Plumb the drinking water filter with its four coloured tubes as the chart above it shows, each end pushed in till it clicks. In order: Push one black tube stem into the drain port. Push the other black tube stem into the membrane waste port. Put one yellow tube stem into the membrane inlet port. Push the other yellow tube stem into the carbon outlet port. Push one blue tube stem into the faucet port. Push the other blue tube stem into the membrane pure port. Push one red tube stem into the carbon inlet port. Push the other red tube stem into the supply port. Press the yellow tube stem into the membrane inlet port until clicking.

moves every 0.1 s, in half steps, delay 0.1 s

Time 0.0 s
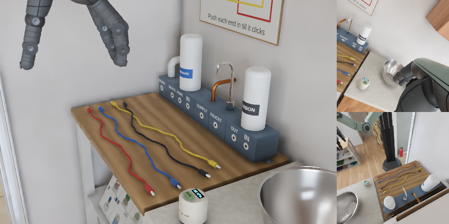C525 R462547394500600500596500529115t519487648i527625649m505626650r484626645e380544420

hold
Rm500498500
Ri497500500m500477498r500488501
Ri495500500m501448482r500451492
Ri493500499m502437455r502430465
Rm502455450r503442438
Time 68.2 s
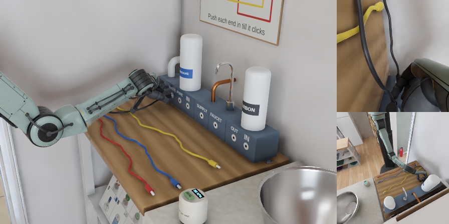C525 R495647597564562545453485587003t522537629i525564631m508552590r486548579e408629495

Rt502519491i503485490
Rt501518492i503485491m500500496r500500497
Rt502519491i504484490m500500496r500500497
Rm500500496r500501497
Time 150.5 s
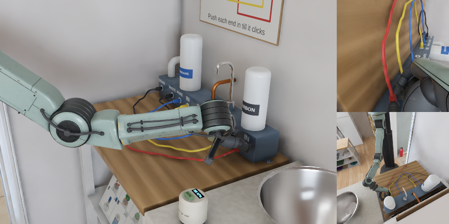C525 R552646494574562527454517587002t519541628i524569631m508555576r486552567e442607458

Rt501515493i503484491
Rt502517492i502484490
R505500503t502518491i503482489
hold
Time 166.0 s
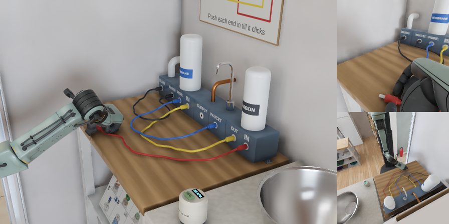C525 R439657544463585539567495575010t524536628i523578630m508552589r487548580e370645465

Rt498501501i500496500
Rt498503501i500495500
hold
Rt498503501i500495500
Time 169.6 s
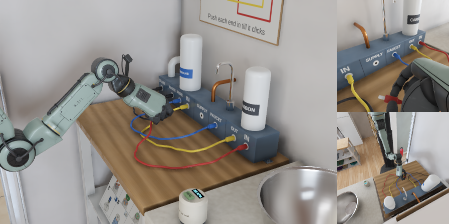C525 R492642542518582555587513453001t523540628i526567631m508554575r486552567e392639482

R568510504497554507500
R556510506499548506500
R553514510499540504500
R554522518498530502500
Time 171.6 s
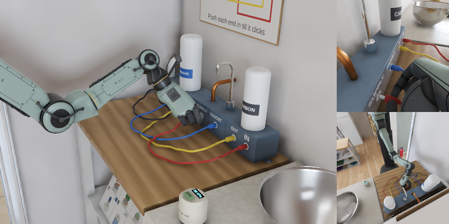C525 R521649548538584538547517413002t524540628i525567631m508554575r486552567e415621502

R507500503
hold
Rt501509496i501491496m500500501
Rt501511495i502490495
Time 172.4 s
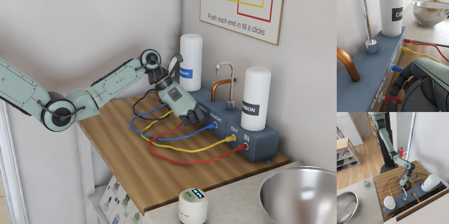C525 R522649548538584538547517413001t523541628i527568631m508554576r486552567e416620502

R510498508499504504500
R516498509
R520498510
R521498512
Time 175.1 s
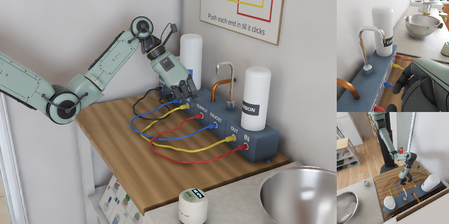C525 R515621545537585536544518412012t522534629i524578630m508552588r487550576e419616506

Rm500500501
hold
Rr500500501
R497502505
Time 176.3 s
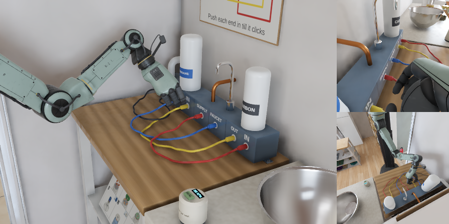C525 R507639565538585537546517413011t522535629i524578630m508553589r487548580e411618512

R507540515
R512536508
R509530502
R502526500
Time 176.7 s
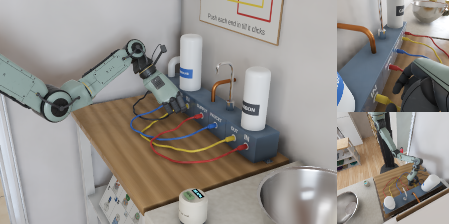C525 R508647568538585537547517413011t522535629i524578630m508553589r487548580e411618512

hold
R500504500
R500500500
hold
hold
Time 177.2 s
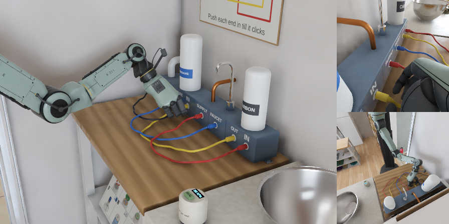C525 R508649568538584538547518413011t522535629i524578630m508553589r487548580e410618512

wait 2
R500502500t500501500i500498500
Rt500504500i500495500
R500502500
R502500502t500503500i501495500
Rt500502500i501495500
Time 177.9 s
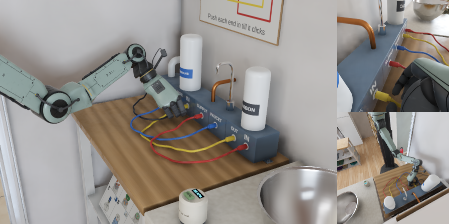C525 R508650568538584538547518413007t522538629i524574631m508552589r487548580e410618512

Ri501495500
R506500501t500502499i500495500
R511500504t500504499i500495500
R513498506t500504500i500495500
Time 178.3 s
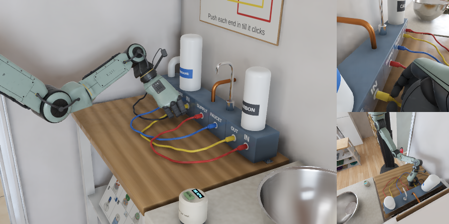C525 R509650568538584538547517413002t522539629i525569631m508553589r487548580e411618512

R513498506t500504500i500498500
R514498508t501503499i501496498r500500499
R514500510t503511495i502489494m500500497r500500497
Rt505517491i504483489m500500496r500500496
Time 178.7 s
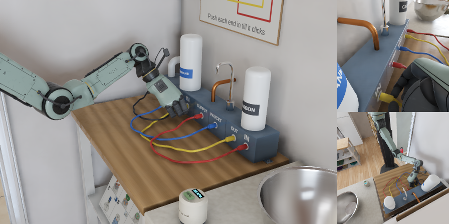C525 R511649569538585537546517413000t519541629i524567632m508553589r487548580e412616513

R509500504t505518491i504482489r500500496
R502500502m500500496r500500496
R496498499m500500496r500500497
R496498499m500500496r500501497
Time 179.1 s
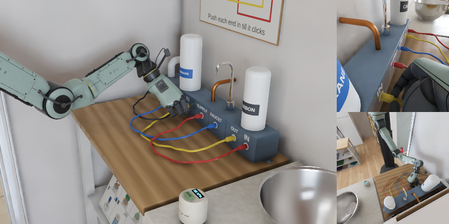C525 R511649569538584538546517413000t519542628i525566631m508553585r487548575e413616513

Rt504516492i503484490m500500496r500501497
Rt504512495i503488493m500500496r500501497
Rt503508497i501491496m500500497r500501497
Rt503510496i499489494m500501497r500501497
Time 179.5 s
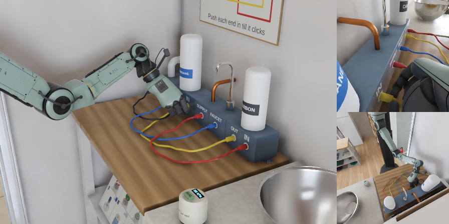C525 R511650569538585537546518413000t521542628i528566631m508553579r486549571e412616513

Rt502513495i498488493r500501498
Rt502509497i501490495m500501498r500501498
R500498500t503509496r500502499
hold
hold
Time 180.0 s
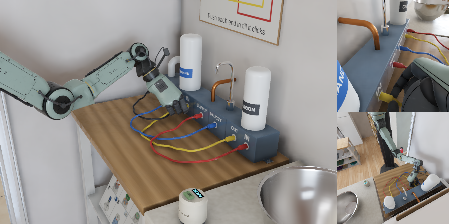C525 R511649569538584538546518413000t520541629i525566632m508554575r486551567e412616513

R500500502
Rt502506497i501495496m500499503r500498503
Rt502499499i500505498m500498509r500498506
R498496498t502494501i499511499m500501510r500496509
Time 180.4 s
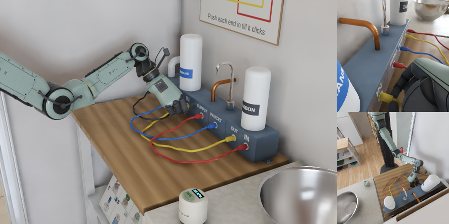C525 R511649569538584538547518413000t520541628i524567632m508554576r486552568e412616513

R488478492t502493501i499511500m500500510r500499507
R477458488t501494501m500500506r500499506
R472448489t500498500r500500504
R464448492502500498500i499500500
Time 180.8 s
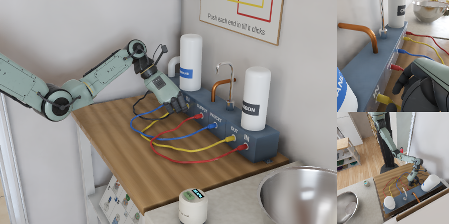C525 R508644568538584538547518413012t522535629i524578631m508553588r487549577e411617513

R449448499508500486500i500499500
R432446507512500475500
R418440509515500471500
R415438512516500468500
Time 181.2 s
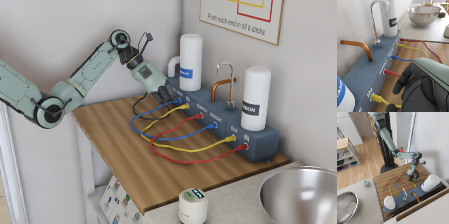C525 R495630568548576543549517415012t522534629i523578631m508553589r487548580e399626509

R429450511513500473500
R447464510511500482500
R472480505506500491500
R490494502
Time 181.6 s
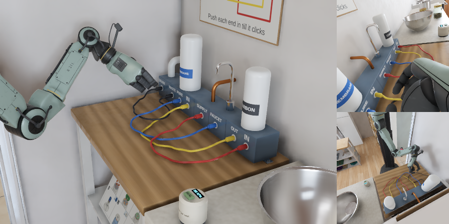C525 R482620570560562550552517416012t522534629i523578631m508553589r487548580e390631507

hold
hold
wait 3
R500502498
hold
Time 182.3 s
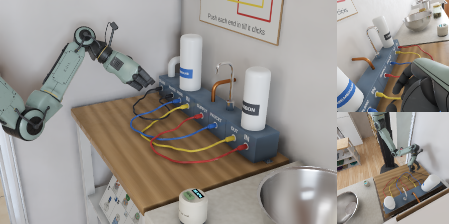C525 R481619571561562550552517416012t522534629i523578631m508553589r487548580e390631507

hold
hold
hold
hold
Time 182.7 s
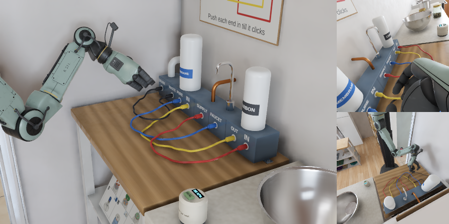C525 R481620570561562550552517416012t522534629i523578631m508553589r487548580e390631506

hold
hold
hold
hold
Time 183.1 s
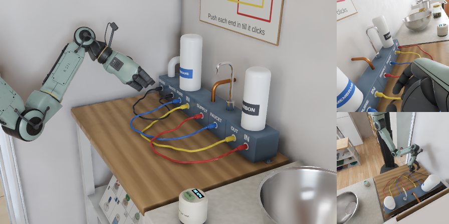C525 R481620570561562550552517416012t522534629i523578631m508553589r487548580e390631506

done
